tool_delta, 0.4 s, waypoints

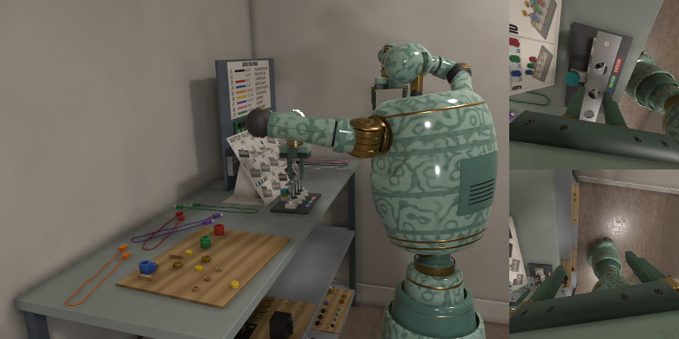R 538 206 1818, 0 100 0, 100 0 -5, 110. L 132 424 1624, 1 100 1, 93 0 -36, 33. Base. Camera 537, -1 23 97, 100 6 0

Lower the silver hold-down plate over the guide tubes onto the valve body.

R500500500 L501500508500501500467 B500500500
